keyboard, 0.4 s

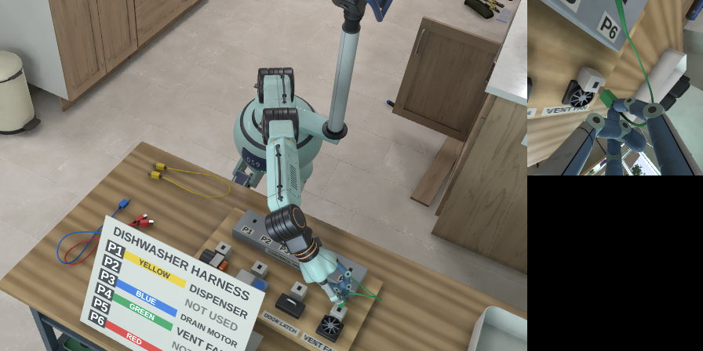R 298 1212 757, 63 72 -29, 63 -69 -36, 13, tips 0 28 102, 8 2 143, -7 1 142. Base. Camera 1333, 6 72 69, 100 -9 0

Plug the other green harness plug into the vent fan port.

> f2 k1 e3 x13
